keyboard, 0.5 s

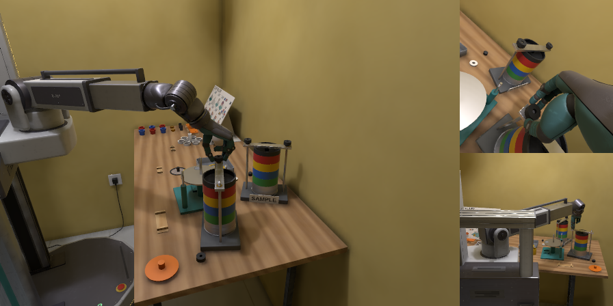R -35 359 782, -1 100 0, 93 1 37, 25, tips 15 27 122, 24 68 123, 6 66 123, -8 31 78, -18 32 70. Base. Camera 1376, 0 40 91, 100 0 0

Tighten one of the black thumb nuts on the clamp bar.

> w1 k1 e59 x20 thumb 2 20 -5 index -1 -12 -2 middle -1 -7 -3 ring 0 -1 -6 little 2 -2 -6
